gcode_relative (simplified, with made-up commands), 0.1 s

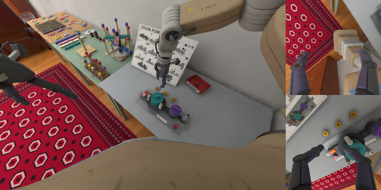R 420 -183 131, -1 1 -100, -100 -7 0, 49, tips 0 -33 146, 0 32 146. L 265 242 307, 0 0 -100, 0 -100 0, 126, tips 0 75 146, 0 -74 147. Base. Camera 68 -39 566, 53 -6 -84, -15 -99 -2

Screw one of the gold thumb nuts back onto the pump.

T1 G91 G1 X9.8 Y-1.5 Z-19.4 A0.0 B0.0 C5.2 S49.0
